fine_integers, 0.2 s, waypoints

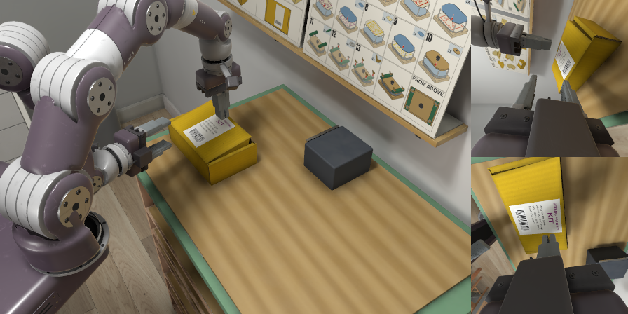R 564 -166 146, -1 -1 -100, 89 -45 0, 2. L 428 -91 152, 98 -13 -17, -17 2 -98, 50. Base. Camera -189 -683 814, 63 41 -67, 50 -87 -6
56447,-16625,14606,26758,16448,-155,198,42814,-9134,15156,-12612,14437,-12123,5042,0,0,0

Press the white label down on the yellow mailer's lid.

58651,-15510,13424,26751,16396,-20,1,42775,-9139,15172,-12608,14436,-12124,5042,8,5,1
